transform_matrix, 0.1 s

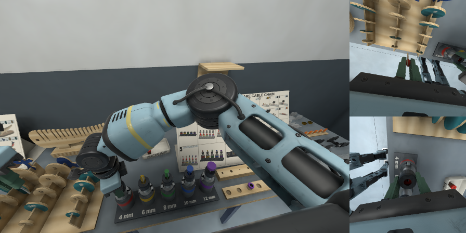R 332 148 150, 0 0 -100, 95 32 0, 41. L 329 387 274, 0 1 -100, -1 -100 -1, 10. Base. Head -10 36. Camera 104 -16 605, 80 -15 -58, -18 -98 0
right matrix: -0.317 0.949 0.003 0.332 0.949 0.317 0.001 0.148 0.000 0.003 -1.000 0.150; gripper: 0.041
left matrix: 1.000 -0.012 0.003 0.329 -0.012 -1.000 0.012 0.387 0.003 -0.012 -1.000 0.274; gripper: 0.010
base: 0.000 0.000 0.000
head: -0.179 0.620

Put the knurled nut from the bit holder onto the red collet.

right matrix: -0.290 0.957 0.003 0.332 0.957 0.290 0.001 0.149 0.000 0.004 -1.000 0.150; gripper: 0.031
left matrix: 1.000 -0.012 0.003 0.329 -0.012 -1.000 0.011 0.387 0.003 -0.011 -1.000 0.274; gripper: 0.000
